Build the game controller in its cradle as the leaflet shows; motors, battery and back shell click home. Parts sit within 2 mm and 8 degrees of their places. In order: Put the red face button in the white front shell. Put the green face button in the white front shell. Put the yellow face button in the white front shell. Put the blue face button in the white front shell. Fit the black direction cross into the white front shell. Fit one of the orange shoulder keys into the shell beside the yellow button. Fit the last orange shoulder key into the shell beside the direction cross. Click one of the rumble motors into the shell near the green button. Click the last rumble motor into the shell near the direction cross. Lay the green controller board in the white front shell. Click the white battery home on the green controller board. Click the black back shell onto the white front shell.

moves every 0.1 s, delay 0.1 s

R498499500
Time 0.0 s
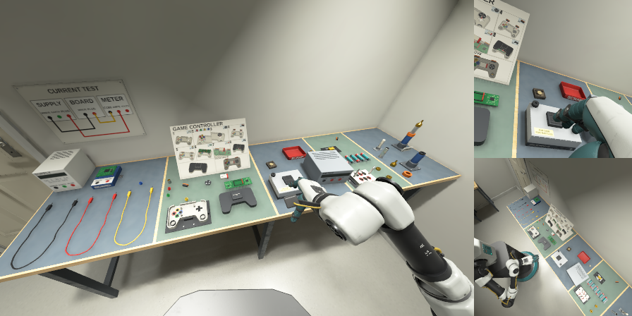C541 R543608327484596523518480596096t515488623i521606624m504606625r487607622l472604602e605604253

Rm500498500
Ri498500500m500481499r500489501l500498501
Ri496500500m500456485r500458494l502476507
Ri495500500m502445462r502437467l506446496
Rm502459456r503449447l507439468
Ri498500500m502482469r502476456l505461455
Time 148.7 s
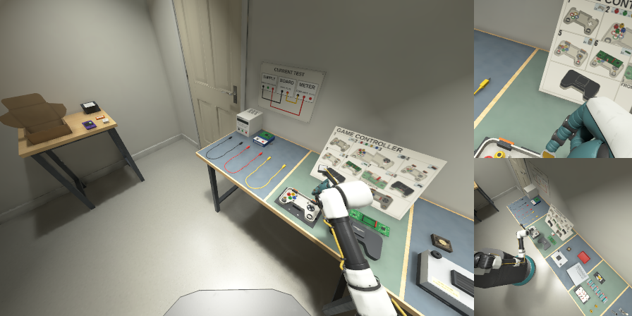C541 R580638353470590531573501568003t515536624i515561625m506545562r490543555l478542550e573629245

R494536476499513500500
R496533487499510500500
R498527495500506500500
R499520499500503499500
R499510500
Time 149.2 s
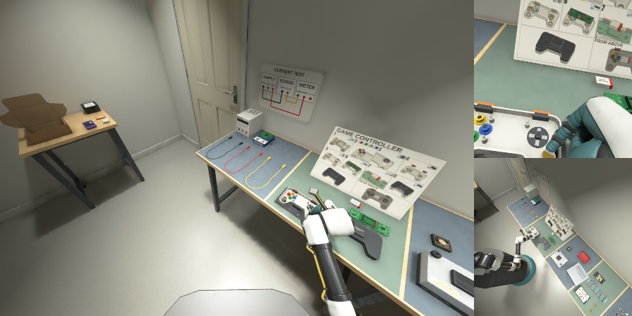C541 R579654344476590536584501554003t515536624i515561625m506545562r490543555l478542550e562633236

hold
hold
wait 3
R500499501
hold
R499499501
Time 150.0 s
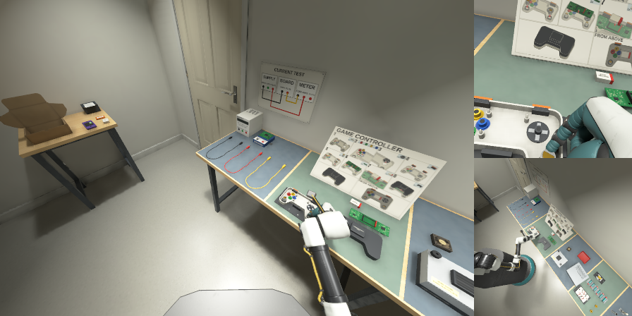C541 R579656344477591536584500554003t515536624i515561625m506545562r490543555l478542550e562633236

hold
hold
hold
R500500500
R500502500
R501504500
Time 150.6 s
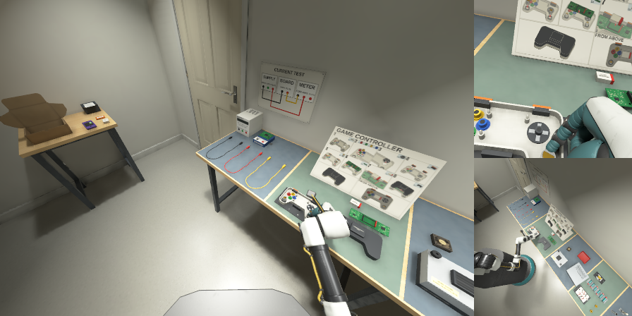C541 R579656345477591536584500554003t515536624i515561625m506545562r490543555l478542550e561633236

R500504500501500500500
R500503500
R499503500t506532485
R499504500
hold
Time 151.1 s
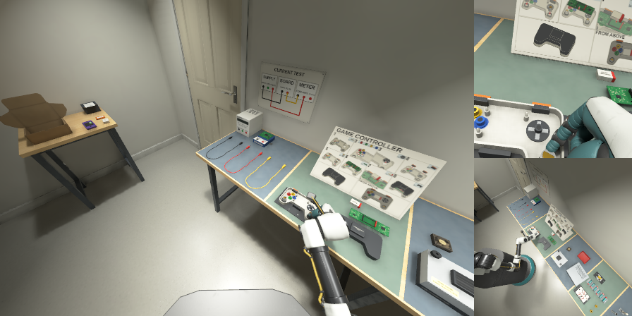C541 R580659345477590536584500554003t515536624i515561625m506545562r490543555l478542550e562633235

hold
hold
R499502499
R499506499
R500509498
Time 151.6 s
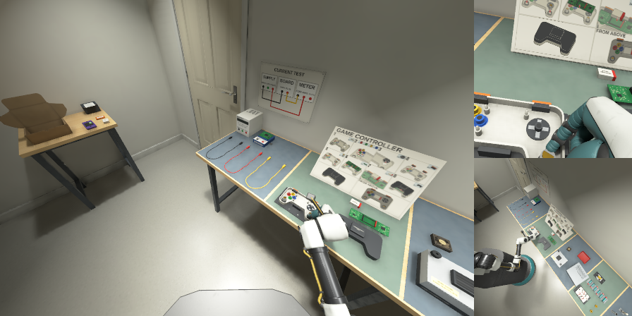C541 R580660345477590537584500554003t516535624i515561625m506545562r490543555l478542550e561633235

R500511498
R500511499
Rt501532484
hold
hold
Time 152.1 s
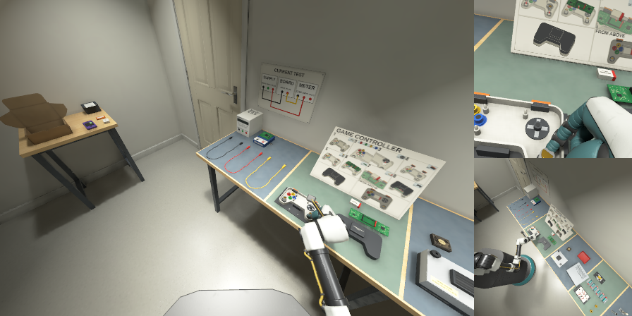C541 R580661345477590538584499554003t519535624i516561625m506545562r490543555l478542550e562633235

R499512499
R499514499
hold
R499513499
hold
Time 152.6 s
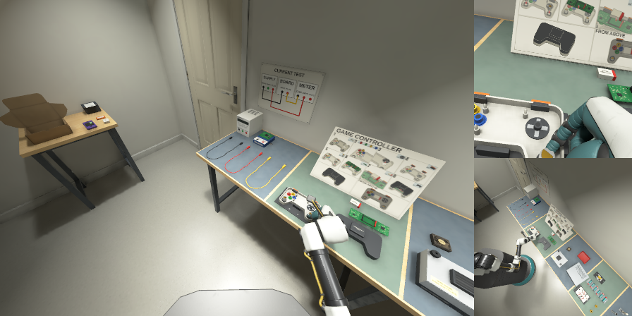C541 R581661345477590538584498554003t519535624i516560624m506545562r490543555l478542550e563633235

hold
R498504500
R498496501t500526489i504476490
R498496502t500509497i501491497
R498496502t500499500i499501500
Rt500497500i498503500
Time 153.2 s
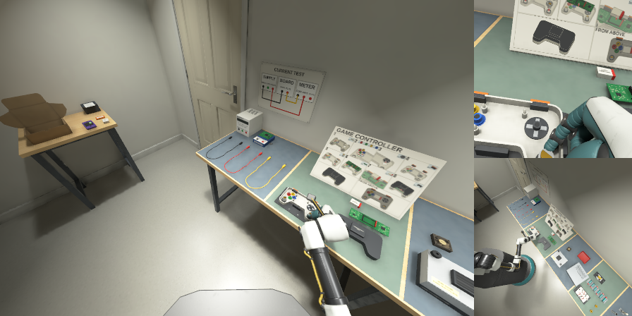C541 R580660344477590536584500554005t518533624i516561625m506545562r490543555l478542550e561633235

Rt501497500i500504500
hold
Rt500498500m500500501
Rt498497500i499500500m500499505r500499502l500499503
Rt497497500i499500501m500499506r500498506l501497504
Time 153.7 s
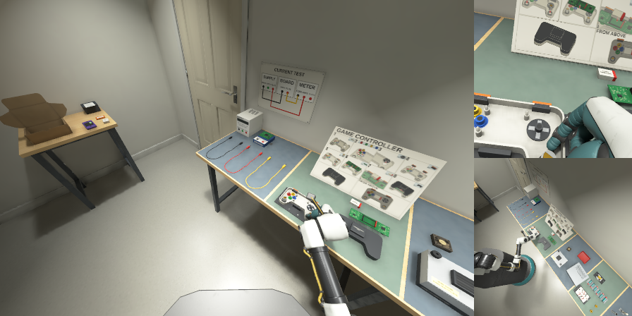C541 R580660345477590536584500554011t518529624i516565625m506545564r490543556l478541551e562633235

R500498500i499501501r500498504l501498506
Rm500498505r500498506l500499503
Rt499499500r500499505l500500502
Rm500499504l500500502
Rl501499502
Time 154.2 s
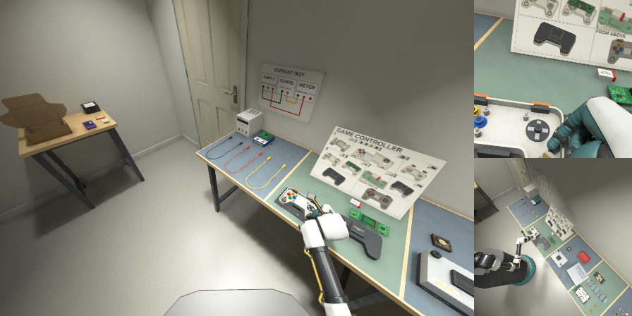C541 R580660345477590536584500554012t516527624i515567626m507542571r490540564l478539556e562633235

Rr500500502l501500502
Rm500501501r500500501
R499492500m500501501l500500501
R499481500m500501501l500500501
R504472500500504500500m500501501
R512471498500510500500
R521476497500516500500t499489500i500512500
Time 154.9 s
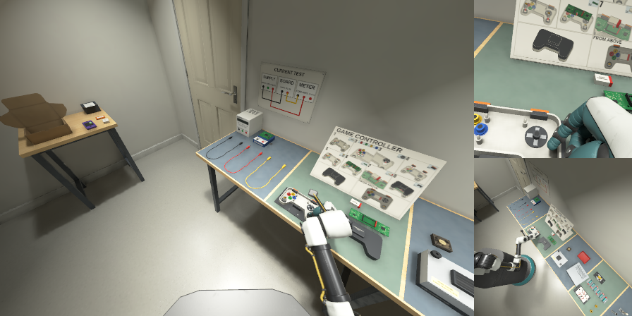C541 R581652345478590537586500551013t516527624i515566626m507543574r490540566l479539559e565632237

R528482496499518500500t499482500i500518500
R532488495499519500500t500484500
R535492495499520499500
R535495495500520499500
R534496495500519500500
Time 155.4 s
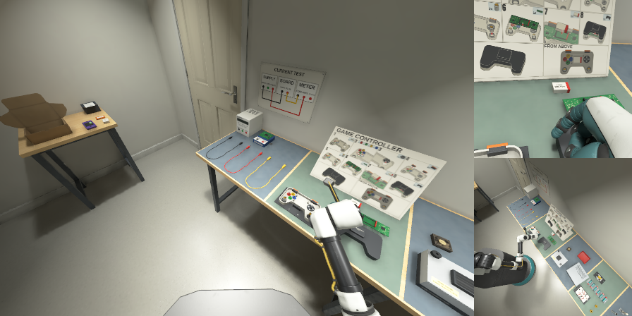C541 R595646343489590541597500524039t515510624i515584626m507544574r490540566l479539559e572630241

R534498495500519500500
R535499496499519500500
R534501496499519499500
R534502496499520499500
R534504495500520499500
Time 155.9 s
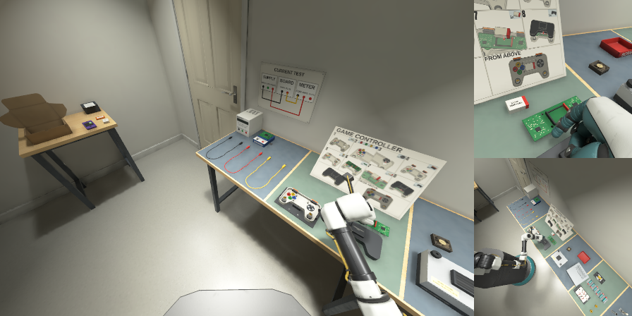C541 R616646341505591542599500487040t515509624i515584626m507544574r490540566l479539559e582625247

R534505495500519500500
R533508495500519500500
R532510496499519500500
R530514496499519500500
R526517497500518499500
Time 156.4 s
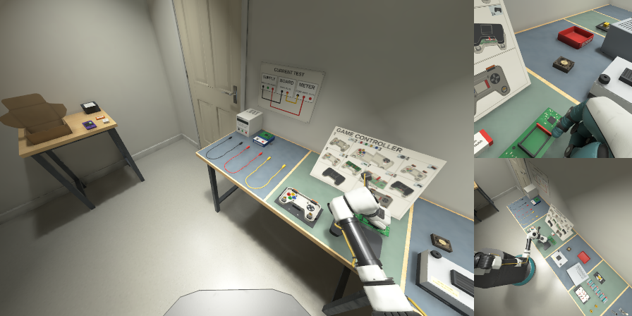C541 R632650338517591538591501458040t515509624i515584626m507544574r490540566l479539559e585622253

R519518498500516499500
R510518498500513500500
R503512499500509500500
R500506499
hold
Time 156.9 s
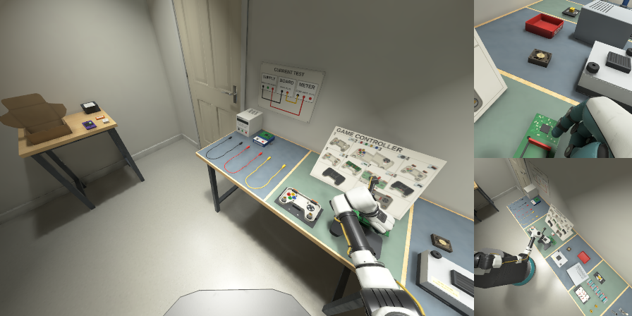C541 R641659337526591532577500436040t515509624i515584626m507544574r490540566l479539559e582621262

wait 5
R499498499
hold
hold
R503503503
R506509506500501500500
R506511507
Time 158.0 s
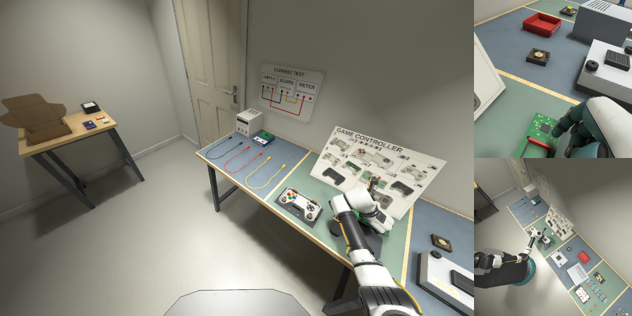C541 R642660338527591532576500435040t515509624i515584626m507544574r490540566l479539559e581620264

R504509505
R502504503
R501501501
R500500500
hold
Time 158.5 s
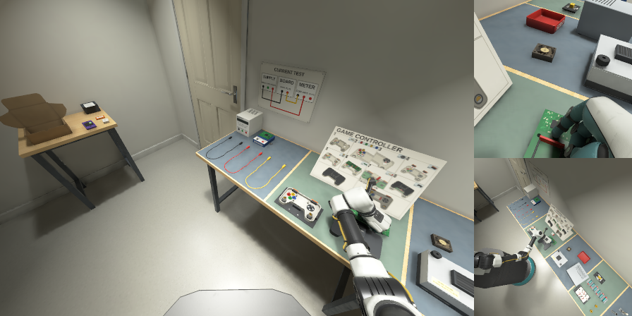C541 R645664340527591532576500435040t515509624i515585626m507544574r490540566l479539559e580619267

hold
Rt500506500i500496500
hold
hold
Rt499504500i500496500
Ri500496500
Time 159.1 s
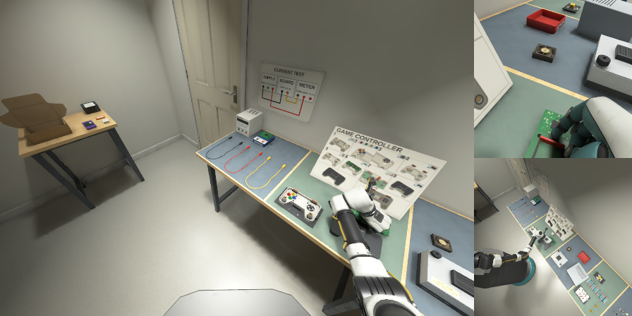C541 R645664340527591532576500435034t516513624i515582626m507544574r490540566l479539559e580619267

Rt499503500i500496500
Rt500504500i500495500
Rt500499500i500495500
Ri500495500
Rt500503500i500497500
Rt500510499i500494499m500500498r500500498l500501498
Rt500512499i500493499m500500497r500500497l501500497
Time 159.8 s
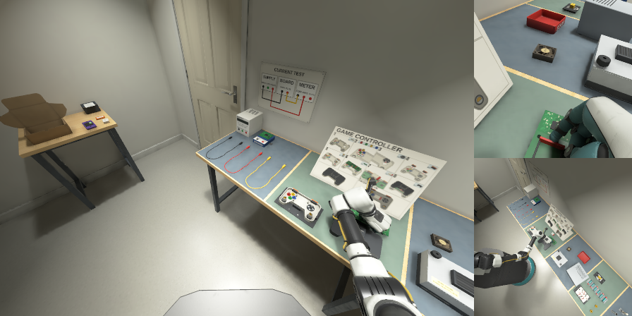C541 R645664340527591532576500435032t515514625i515577626m507544574r490540566l479539559e580619267

Rt500513498i501491498m500500497l501501497
Rm500500497r500500497l501501498
Rt500511499m500500497r500500497l501500498
Rm500500497l500500498
Rm500500497r500500497l500500498
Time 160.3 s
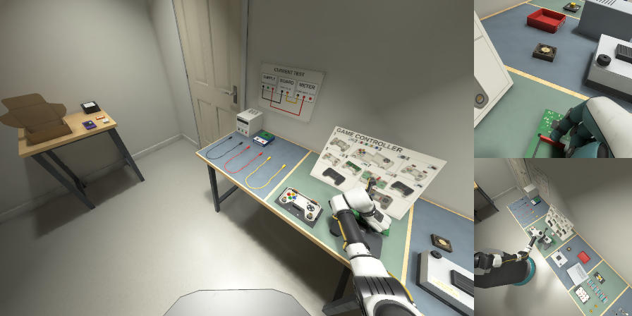C541 R645664340527591532576501435030t516516624i515577625m507544568r490540561l479540554e580619267

hold
R499493499m500500497r500501497l500501498
R499480499
R491467503i500490499m500500497r500501498l500501498
R477462507
R461465512
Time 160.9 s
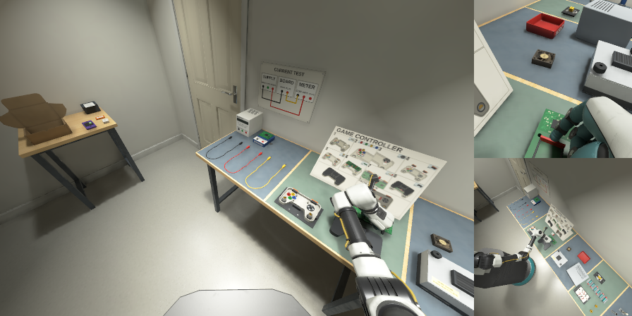C541 R642656341527591532576500435029t515516625i515577625m507544564r490541557l479541552e580619267

R451473515500501500500i501490499m500501499r499501499l500501499
R445481518
R443487519
R443492519499501500500
R444495519
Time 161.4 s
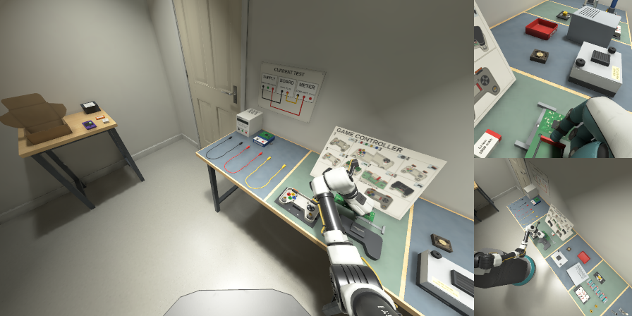C541 R620646348527591532575500434030t515516625i515577625m507545563r490542556l478542551e567622275

R443497519
R442499519
R444503518
R445506517500501500500
R452511515
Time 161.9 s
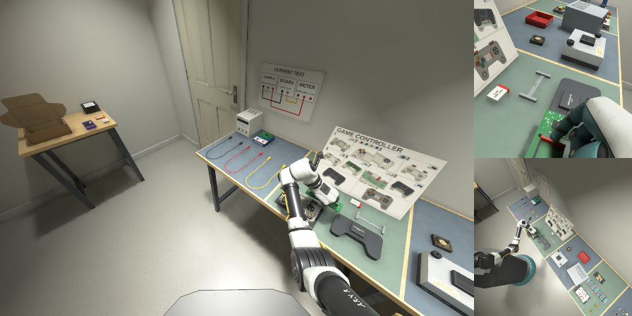C541 R589646359528591530575500433030t515516625i515577625m507545563r490542556l478542551e541619285

R460515513
R474519508
R487519503
R497515499
R500506498
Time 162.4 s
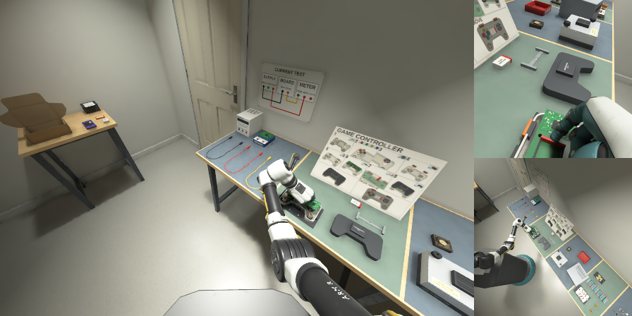C541 R575654364528591530574499433030t515516625i515577625m507545563r490542556l478542551e534617288

hold
hold
R499500500
R500502500501500499500
R500502499
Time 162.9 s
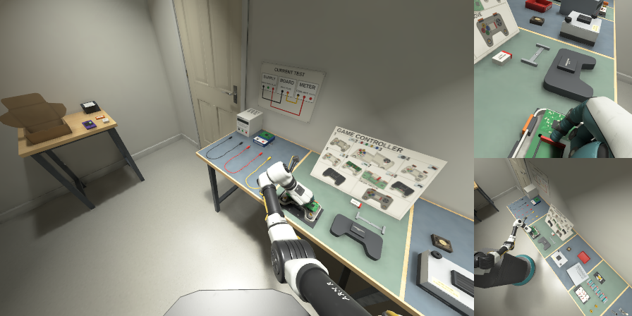C541 R575657364528591530574500433030t515516625i515577625m507545563r490542556l478542551e534617287

hold
R499498499
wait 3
R500499499501500500500
R500500499
R499502499
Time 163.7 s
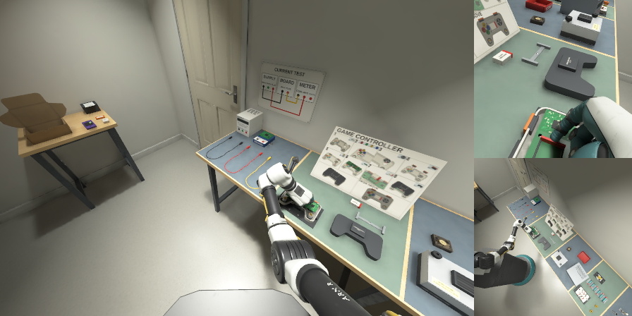C541 R575657364529591531574500433030t515516625i515577625m507545563r490542556l478542551e534617287

R499503499
R499504499
R499503499
hold
hold
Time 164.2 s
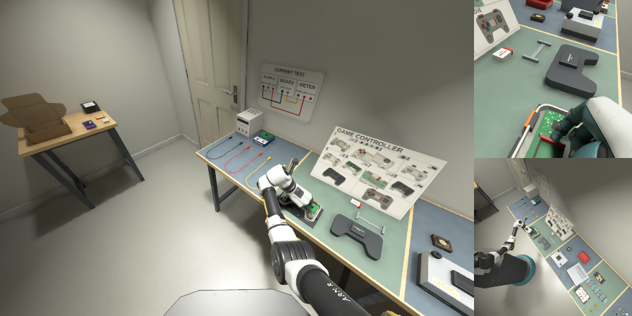C541 R575660364529591532574500433030t515516625i515577625m507545563r490542556l478542551e534617287

Rt499508499i501492499r500501500
Rt500503500i501497500
Rt500499500i500501500r500499500
Rt500497500i500503500r500499500
Rt500496500i500504500
hold
Rt500497500
Rt500497500
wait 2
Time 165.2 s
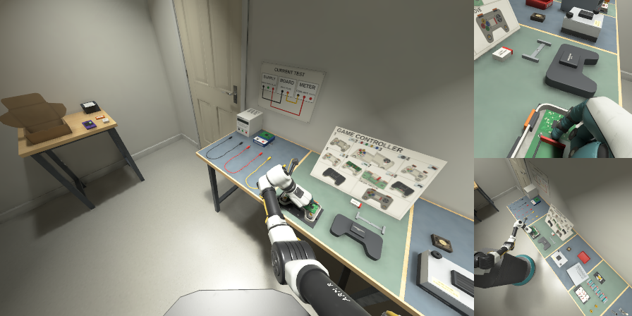C541 R575660364528591532574500433038t516511625i515582625m507545563r490541556l478542551e534617287

R499497499
Rt499499500
Rm500499502r500500502l500499501
Rt500501500m500499506r500500504l500499503
Rr500499503l501497504
Rm500500506r500499506l501498505
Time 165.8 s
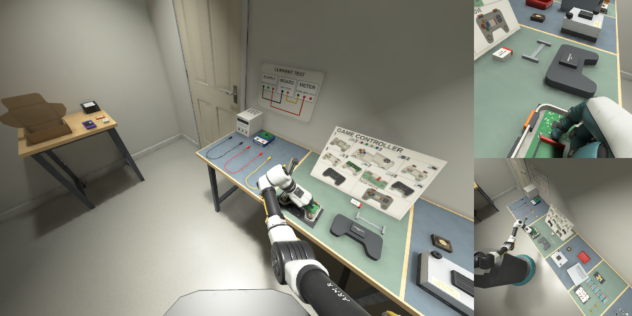C541 R575660364529591531574500433038t515510625i515582625m507544567r490541559l478541553e534617287

R499492499m500500506l500499502
R499482499r500500504l500500502
R505476499500497500500r500500502l500500502
R515478500500491500500r500500502
R525484499500486500500t500510500i500495500m500500501l501500503
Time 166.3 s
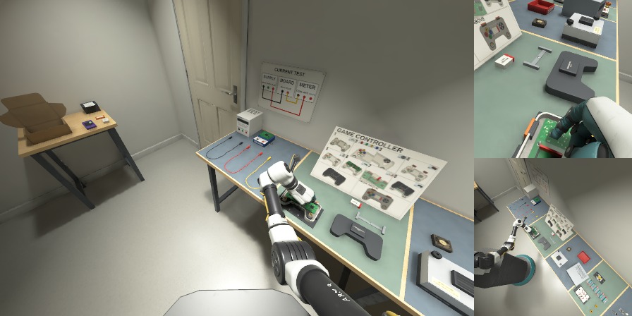C541 R577653364527591532576500435037t515511625i515582625m507544573r490540565l478539557e534618287

R531489500500483500500
R533493500500482500500t500505500i500495500
R534494500500482499500t500503500i500495500
R533495500501482499500t500502500i500495500
R533495500501482500500t500504499m500500499l500500499
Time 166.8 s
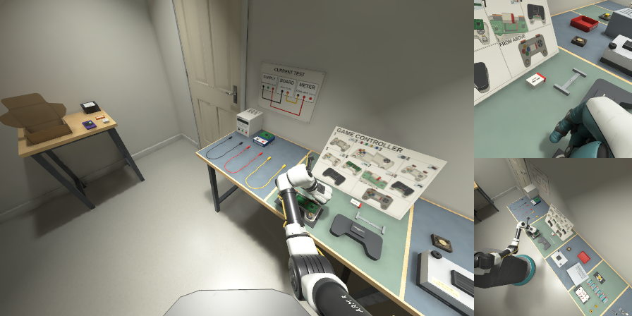C541 R594649365516591539593500463024t515520625i515574625m507544574r490540566l479539560e548624278

R533495500500482500500t500500499i500499500m499500500l500499500
R533494500500482500500t499500500i500499500l500500501
R526495500501486499500t500499500l500500501
R513496499501493500500
hold
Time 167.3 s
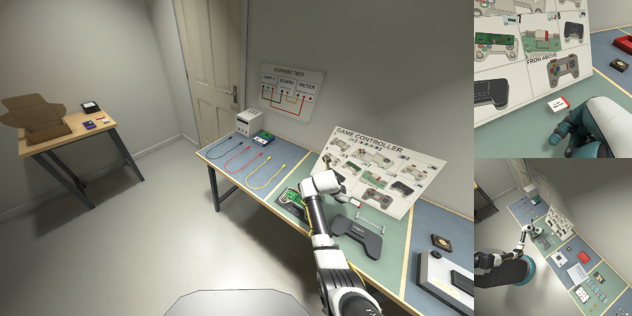C541 R607648366505590542599500488022t515521624i515573625m506544574r490540566l479539560e561625272

R498498499500500500500
hold
hold
hold
R500499499
hold
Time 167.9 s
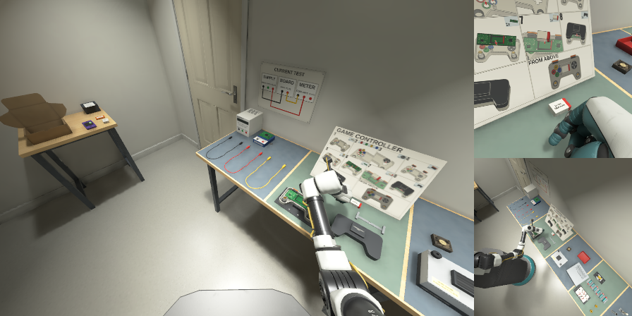C541 R607648365505590542599500488022t515521624i515573625m506544574r490540566l479539560e562625271

hold
hold
B499499501
B495495504
B490490508
R501498497 B484485513
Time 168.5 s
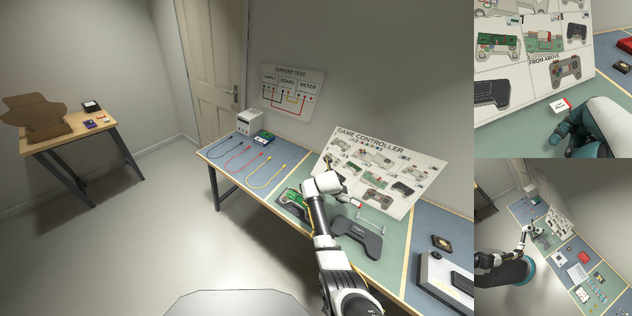C541 R608648365505590542599500488022t515521624i515573625m506544574r490540566l479539560e563625271

B479481517
B474476522
B471473525
B468470527
B466468529
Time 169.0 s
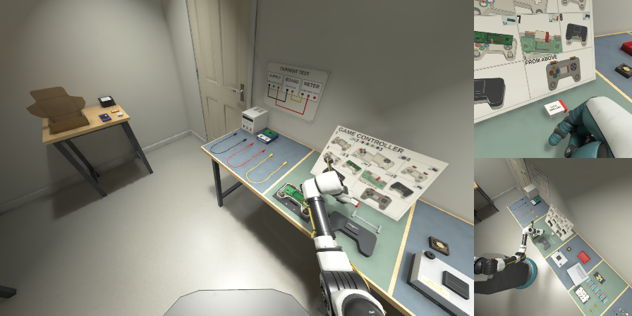C541 R608648365505590542599500488022t515521624i515573625m506544574r490540566l479539560e563625271

B464466530
B464466530
B464465530
B466467530
B467468529
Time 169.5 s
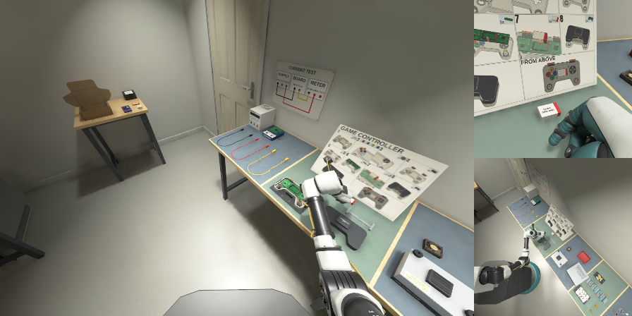C541 R608648365505590543599500488022t515521624i515573625m506544574r490540566l479539560e561625273

B471472525
B474475522
B478479519
B482484515
B487489510
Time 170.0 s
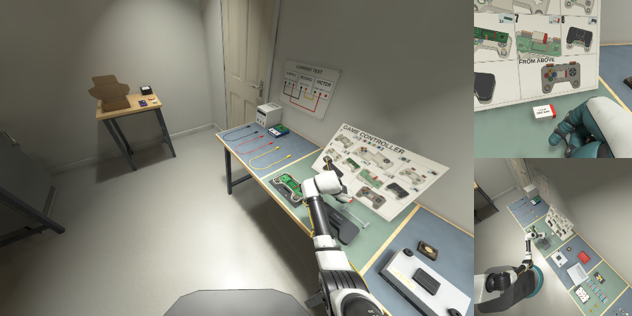C541 R607648366505590543599500488022t515521624i515573625m506544574r490540566l479539560e561625272

B493494505
hold
hold
hold
hold
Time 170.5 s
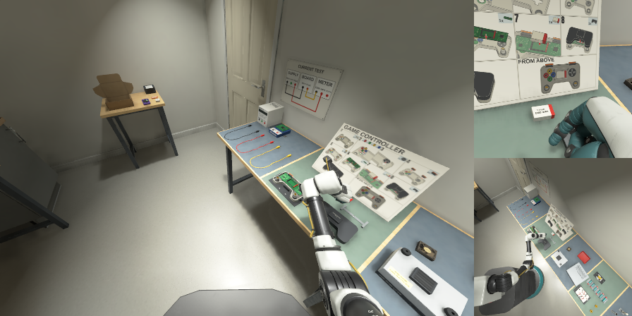C541 R607648365505590542599500488022t515521624i515573625m506544574r490540566l479539560e562625271

hold
hold
hold
hold
hold
R514503500500492500500
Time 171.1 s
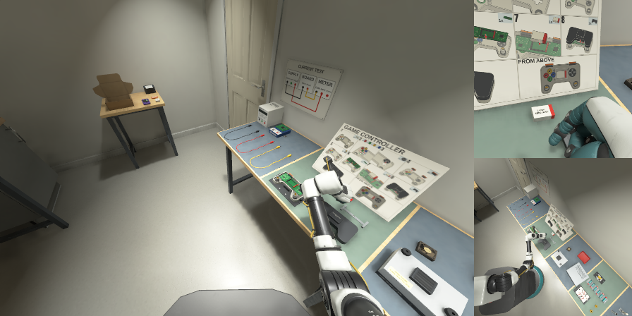C541 R607648365505590542599500488022t515521624i515573625m506544574r490540566l479539560e563625271

R529507501500485500500
R540509501500481500500
R540508502501480500500
R539508502501479500500
R538508502500480499500
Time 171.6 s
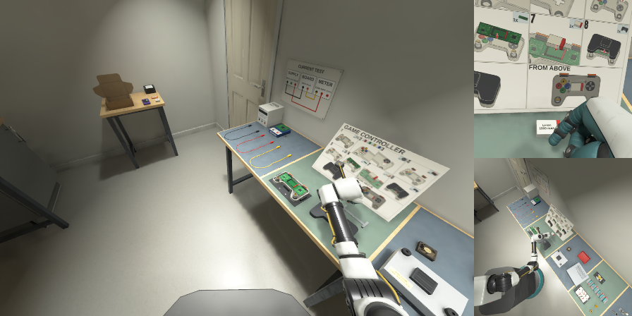C541 R621652367494590542599501512022t515521624i515573625m506544574r490540566l479539560e577622266

R536509502500481499500
R533511502501482500500
R525512501501485500500
R516511500501489500500
R506507500501494499500
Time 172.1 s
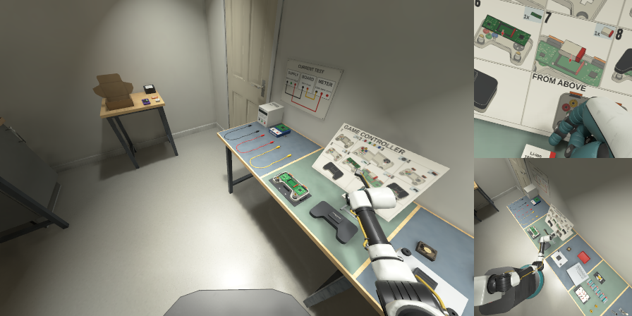C541 R637658368481590539591501542022t515521624i515573625m506544574r490540566l479539560e590614264

hold
hold
R498498499500500500500
hold
R499498499
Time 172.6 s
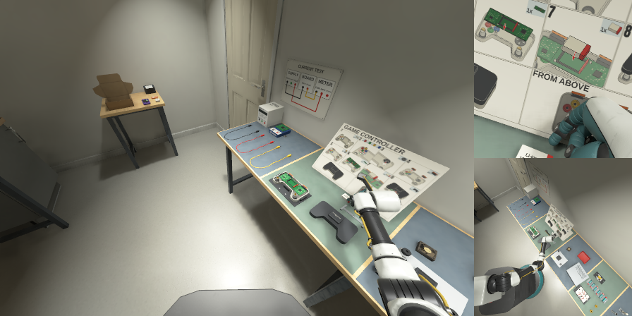C541 R639661368480590538588500548022t515521624i515573625m506544574r490540566l479539560e590613265

R498501501
R496506505
R495510507
R495510507
R497506505
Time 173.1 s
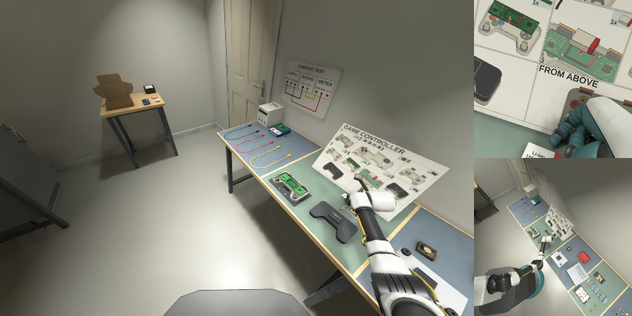C541 R638664370480590538588500547022t515521624i515573625m506544574r490540566l479539560e587614269

R497503503
R498500501500500500500
hold
hold
Rt500504500i500495500
hold
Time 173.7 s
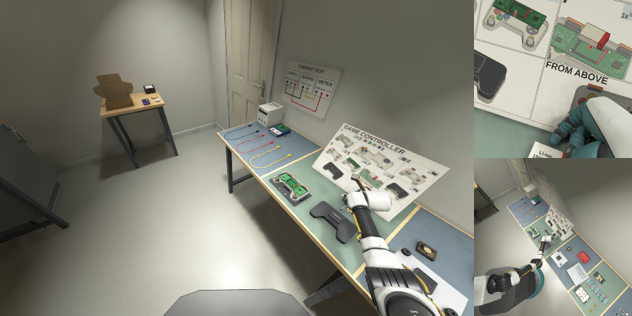C541 R637666372479590538588500548022t515521624i515573625m506544574r490540566l479539560e586614270

Rt500504500i500495500
Rt500503500i500495500
Rt500503500i500495500
Rt500503500i500494500
Ri500496499l500500499
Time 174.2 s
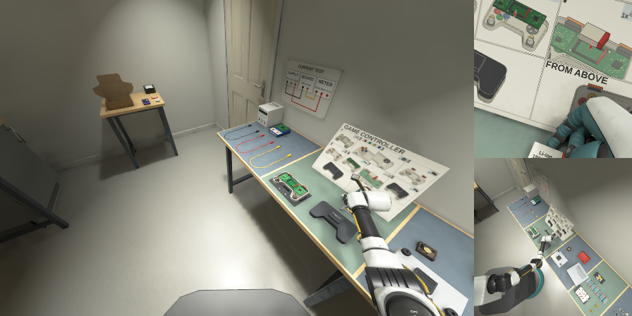C541 R637666372479590538588500548014t515525624i515566626m506543574r490540566l479539560e586614270

Rt500509498i501490497m500500498r500500498l500500498
Rt501516496i502484495m501500497r500500497l501500497
Rt501517495i502484495r500500497
Rt502518495i503483495m500500497r500500497l501501497
Rt501518495m500500497r500500497
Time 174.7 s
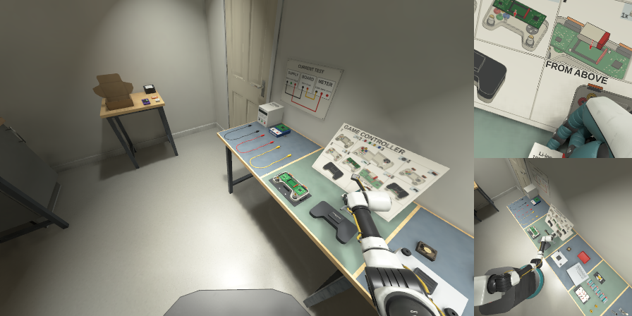C541 R637666371479590538588500548012t515526624i515564625m507544572r490540563l479539557e586614270

Ri503483494m500500497r500500497l501500498
Rm500500497r500500497l500500498
hold
Rt502518495m500500497r500501497l500500498
hold
